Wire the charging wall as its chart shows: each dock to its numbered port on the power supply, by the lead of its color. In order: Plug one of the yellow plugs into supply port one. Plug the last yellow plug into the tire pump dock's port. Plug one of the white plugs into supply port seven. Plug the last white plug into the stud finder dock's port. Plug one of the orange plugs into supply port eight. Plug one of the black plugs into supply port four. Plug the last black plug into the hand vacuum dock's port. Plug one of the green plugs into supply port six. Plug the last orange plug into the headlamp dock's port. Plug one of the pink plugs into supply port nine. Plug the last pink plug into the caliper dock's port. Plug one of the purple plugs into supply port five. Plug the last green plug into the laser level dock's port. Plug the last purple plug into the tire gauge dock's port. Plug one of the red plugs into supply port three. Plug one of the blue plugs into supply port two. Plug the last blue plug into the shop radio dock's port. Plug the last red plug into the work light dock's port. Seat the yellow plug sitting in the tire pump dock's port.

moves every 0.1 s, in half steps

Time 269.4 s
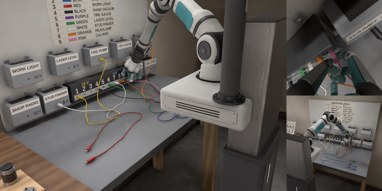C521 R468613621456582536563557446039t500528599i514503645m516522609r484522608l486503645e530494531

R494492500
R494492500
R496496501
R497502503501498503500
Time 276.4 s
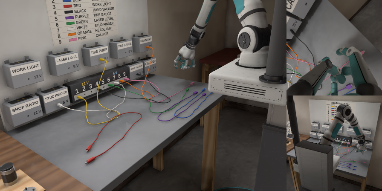C521 R555602628464588530557546432039t500528600i521493646m516522609r484522608l479493647e598468547

hold
hold
hold
hold
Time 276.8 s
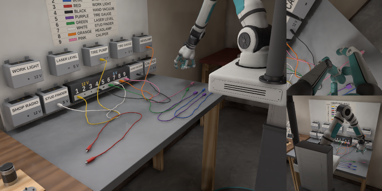C521 R555602628465589530557546432039t500528599i521493646m516522609r484522608l479493647e599468547

hold
hold
hold
R503498497502508501500
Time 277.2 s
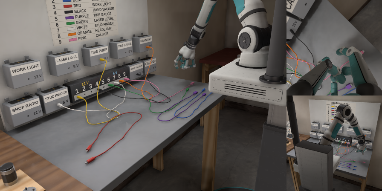C521 R555602628465588531556546432039t500528600i521493646m516522609r484522608l479493647e599468547

R508500496503518503500
R511500493503526503500
R511500493503532503500
R511500491504534501500
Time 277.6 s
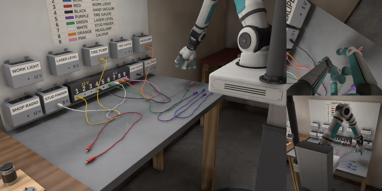C521 R557602628469587538542549424039t500528599i521493646m516522609r484522608l479493647e598467545

R513500492502534501500
R513502492502536501500
R513502494504536499500
R513502494504534499500
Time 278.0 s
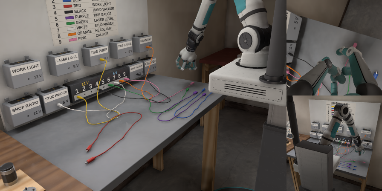C521 R560603627482586548518551416039t500528600i521493646m516522609r484522608l479493647e596466542

R515500494506534500500
R515500494506536500500
R513502494506536500500
R513502494505534497500
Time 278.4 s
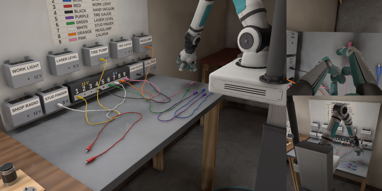C521 R563603626496584555494555416039t500528599i521493646m516522609r484522608l479493647e594466541

R512500496505534497500
R512500496503534497500
R512502496501536496500
R512502496499536496500
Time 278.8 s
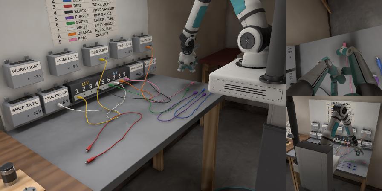C521 R566604625513582555474557422039t500528599i521493646m516522609r484522608l479493647e590468541

R511500497499534496500
R511502497499534497500
R511504499496534499500
R509514499494534498500
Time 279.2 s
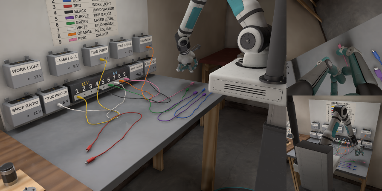C521 R569605624528583548455556430039t500528600i521493646m516522609r484522608l479493647e586470544

R509528499496532499500
R507550498498522499500
R507566498498512499500
R504560499
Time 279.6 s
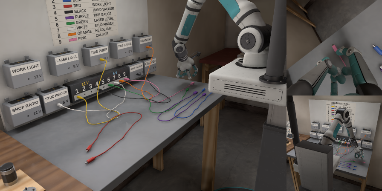C521 R570617624536584541446555436039t500528599i521493646m516522609r484522608l479493647e580478551

R503542499
R503522499
R503510499
hold
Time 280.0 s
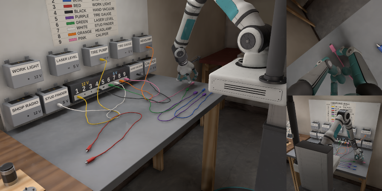C521 R570621624536584541446555436039t500528600i521493646m516522609r484522608l479493647e578482554

hold
hold
Ri498500500l502501500
hold
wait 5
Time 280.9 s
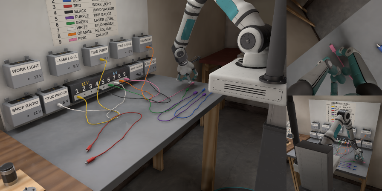C521 R570621624535584541446555436039t500528600i520494646m516522609r484522608l481494647e578482554

hold
hold
R509508509
R518518516500498500500
R518526516
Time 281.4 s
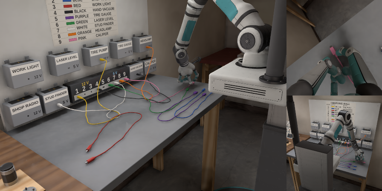C521 R572624626535584542446554436039t500528599i520494646m516522609r484522608l481494647e578483556

R514526515
R510524508
R504518501
R501510498
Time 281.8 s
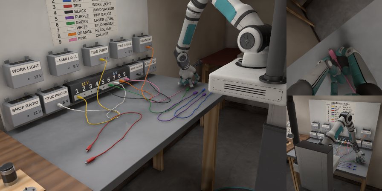C521 R574630628535584542446555436039t500528600i520494646m516522609r484522608l481494647e578487560

hold
hold
Ri494502500l506502500
Ri493502499l509503497
Ri492503498l509503497
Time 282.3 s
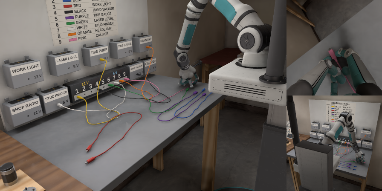C521 R573630628535584542446555436039t500528599i515495646m516522609r484522608l486495646e578488560

Ri491503496l511504494
Ri491503496l511504494
Ri491503496l511504494
Ri491502496l510503494
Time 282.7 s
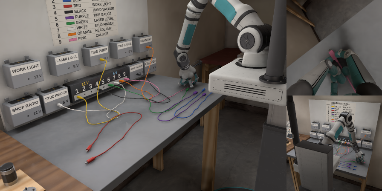C521 R573629628535584542446555436039t500528600i514497646m516522609r484522608l488498645e578488560

Rl510501495
hold
hold
Ri488503493l512502492
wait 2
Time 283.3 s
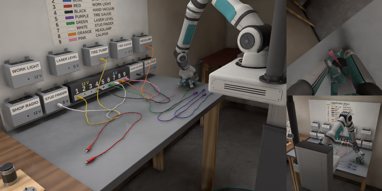C521 R573629628535584542446555436039t500528599i514497646m516522609r484522608l489499644e578488560

Rl512501493
hold
hold
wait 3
R503486499499498502500
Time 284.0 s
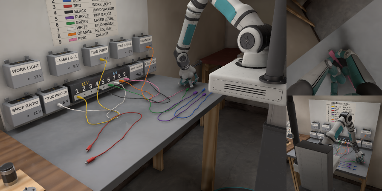C521 R573629628535584542446555436039t500528599i514497646m516522609r484522608l489499644e578488560

R503472499
R503462499
R503458499
R502462501
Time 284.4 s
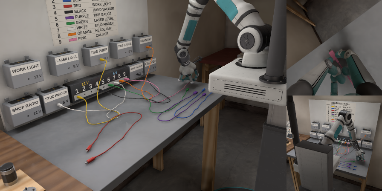C521 R574622628534584542447554435039t500528600i514498646m516522609r484522608l489499644e580482557

R503470499
R503484499
hold
hold
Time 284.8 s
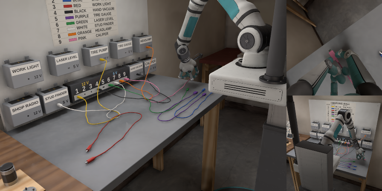C521 R574618628534584542447554435039t500528599i514498646m516522609r484522608l489499644e582480555

hold
hold
R499488496501490503500
R497476491501480503500
R496466486501474504500
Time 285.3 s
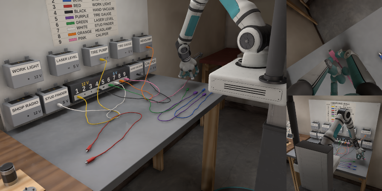C521 R573616627530584545451554431039t500528600i514498646m516522609r484522608l489499644e583477552

R495460484501468504500
R495456484502464507500
R495456484502464507500
R495456484503466505500
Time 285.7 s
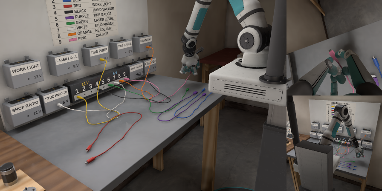C521 R571608625516585551466553422039t500528599i514498646m516522609r484522608l489499644e590469543

R494458485503468505500
R497466489501474504500
R499476491501482503500
R499488496501490503500
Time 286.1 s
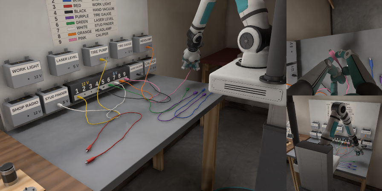C521 R570600622502584554482553417039t500528599i514498646m516522609r484522608l489499644e596463536

R501496498
hold
hold
B503500500
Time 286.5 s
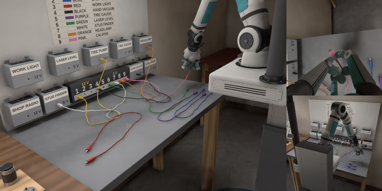C521 R569599621500584554484553417039t500528600i514498646m516522609r484522608l489499644e597463536

B513501501
B525502502
B532503503
B531503503
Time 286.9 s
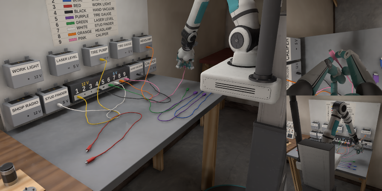C521 R559599628499584554484553417039t500528599i514498646m516522609r484522608l489499644e589463541

B523502502
R505496497500500500500 B510500501
hold
hold
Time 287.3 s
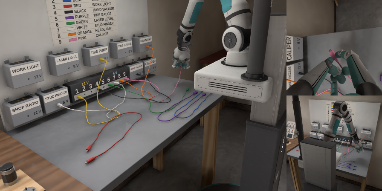C521 R556599630499584554485553417039t500528600i514498646m516522609r484522608l489499644e584463544

hold
hold
hold
hold
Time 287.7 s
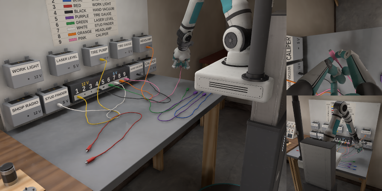C521 R556599630499584554485553417039t500528599i514498646m516522609r484522608l489499644e584463544

hold
R499490504502492501500
R495482509503482503500
R492476516503474503500
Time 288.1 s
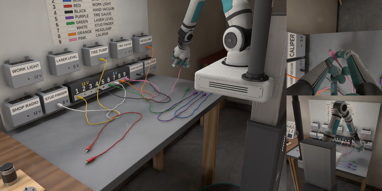C521 R555598631495583555490554417039t500528600i514498646m516522609r484522608l489499644e585463544

R489474520502470501500
R486474523502466501500
R485478525502464501500
R485484527503466499500
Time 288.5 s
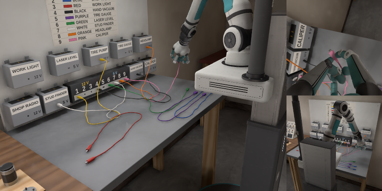C521 R551592637480583552514555418039t500528599i514498646m516522609r484522608l489499644e588462544

R482488528503466499500
R482494530504464499500
R482500530504466499500
R478504533503466499500
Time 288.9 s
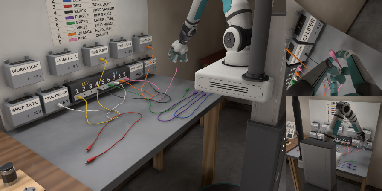C521 R546592643468582547535557426039t500528600i514498646m516522609r484522608l489499644e588464549

R478510535501466496500
R472518539499468496500
R465524543499468496500
R458534545501474496500
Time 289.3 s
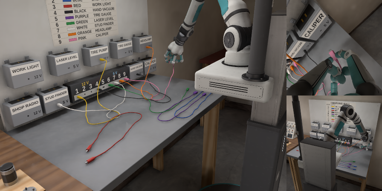C521 R539596651461583539553555436039t500528599i514498646m516522609r484522608l489499644e586471559

R451542547501484498500
R447548544500492500500
R451548540502498501500
R454542537
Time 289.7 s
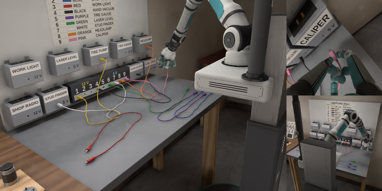C521 R527609662459584536559554440039t500528600i514498646m516522609r484522608l489499644e579483571

R456534536
R462522532
R469512523
R484504511
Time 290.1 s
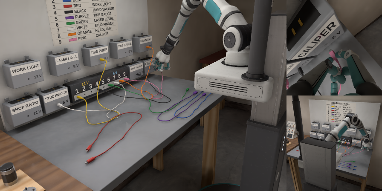C521 R519614669459584536559555440039t500528600i514498646m516522609r484522608l489499644e574491577

R497500503502500501500
hold
hold
hold
hold
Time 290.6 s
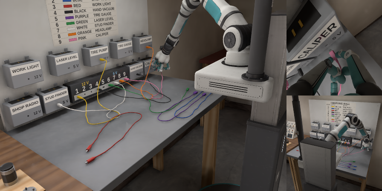C521 R519614669459583537558555440039t500528600i514498646m516522609r484522608l489499644e574492577

hold
hold
hold
hold
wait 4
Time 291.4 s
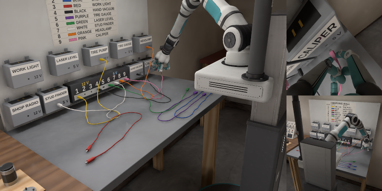C521 R519614669459583537558555440039t500528599i514499646m516522609r484522608l489499644e574492577

R494496504505494497500
R487496508508490496500
R487498508
R492500506
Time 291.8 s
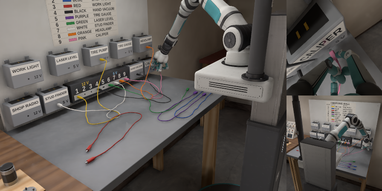C521 R516613671458583538562556445039t500528600i514499646m516522609r484522608l489499644e573493577

R494498504
R495496503
R495498503
R495498503
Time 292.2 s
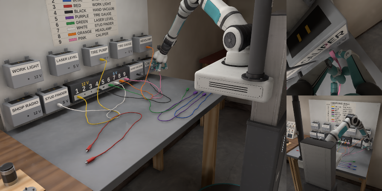C521 R515614672458583537562556445039t500528599i514499646m516522609r484522608l489499644e572494578

R497498503
R495496503
R495498503
R492498504
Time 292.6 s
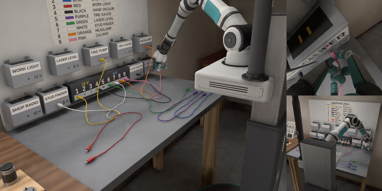C521 R514613672458583537562556445039t500528600i514501645m516522609r484522608l489501644e572495578

R494498506
R496496507
R496494505
R495492503
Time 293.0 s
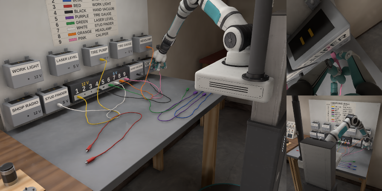C521 R513613673458583537562556445039t500528599i514503644m516522609r484522608l489503643e571495578

R495498503
R497504503
R497508503
R496506505
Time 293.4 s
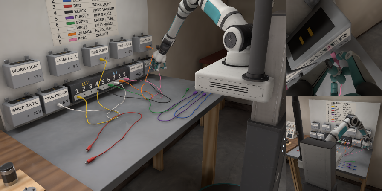C521 R513614673459583537562556445039t500528600i514504644m516522609r484522608l489503643e571496578

R496500505
R498494506
hold
R499494504
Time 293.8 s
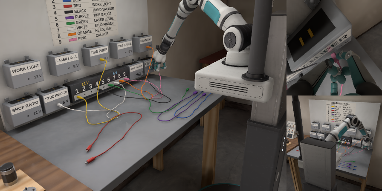C521 R513613673458583537562556445039t500528599i514503645m516522609r484522608l489503643e571496579

hold
hold
hold
hold
hold
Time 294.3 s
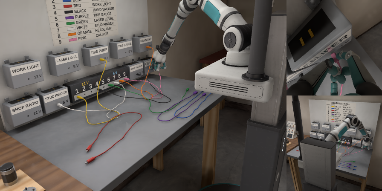C521 R513613673458583537562556445039t500528600i514503645m516522609r484522608l489503643e571496579

R499494504
R499492504
R498496506
R498502506
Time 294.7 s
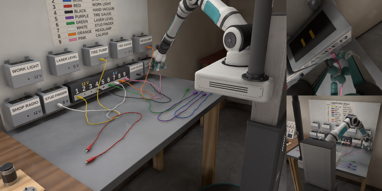C521 R513613673459583537562556445039t500528599i514503644m516522609r484522608l489503643e571496579

R499506504
R497506503
R498500506
R498492506
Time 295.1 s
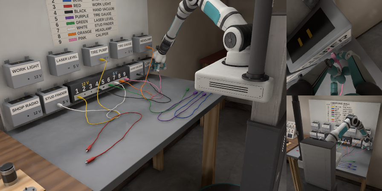C521 R513614674459583537562556445039t500528600i514503644m516522609r484522608l489504643e571497579

R498488506
R498490506
R498496506
R499502504
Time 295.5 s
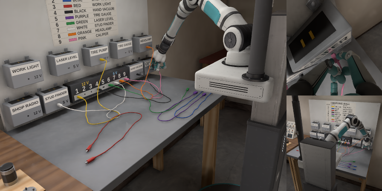C521 R513613674459583537562556445039t500528599i514503644m516522609r484522608l489504643e571496579

R499506504
R498506506
R496498505
R496492505
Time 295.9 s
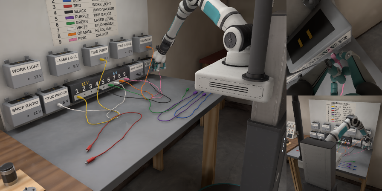C521 R513614674459583537562556445039t500528599i514503644m516522609r484522608l489505643e571497579

R495490503
R495490503
R497496503
R496502505
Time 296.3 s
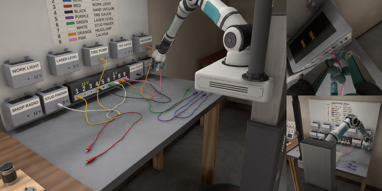C521 R512613674459583537562556445039t500528600i514503644m516522609r484522608l489505642e571496579

R497506503
R495504503
R494500504
R496494505
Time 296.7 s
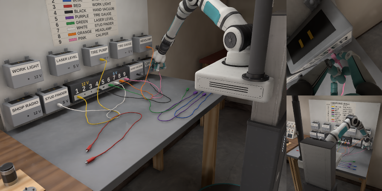C521 R512614674459583537562556445039t500528599i514504644m516522609r484522608l489505642e571497579

hold
hold
hold
hold
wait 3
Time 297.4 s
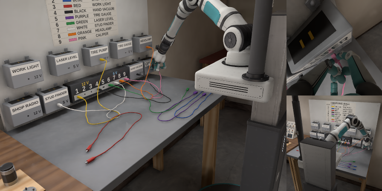C521 R512613674459583537562556445039t500528599i514503644m516522609r484522608l489505642e571497579

R495494503
R493492502
R495496503
R497502503
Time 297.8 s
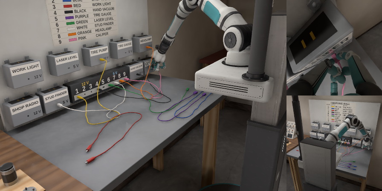C521 R512613674459583537562556445039t500528600i514504644m516522609r484522608l489505642e571496579

R497506503
R495504503
R495498503
R496494505
